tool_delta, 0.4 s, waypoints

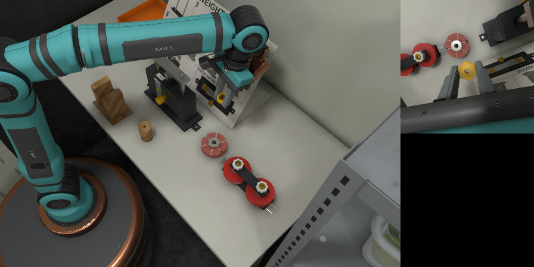R 59 812 610, -21 97 -13, -53 0 85, 29. Camera 1001, 0 85 52, 100 0 0

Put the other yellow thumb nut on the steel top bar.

R554579468519506442484
